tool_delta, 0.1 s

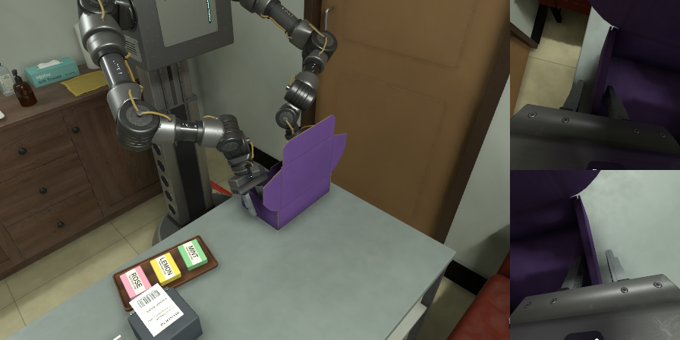R -27 790 836, 30 88 -37, -74 -3 -68, 40. L 151 789 1004, 35 88 -32, -71 3 -70, 40. Base. Camera 1609, -3 61 79, 100 5 0

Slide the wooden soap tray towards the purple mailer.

R510500480 L511499480
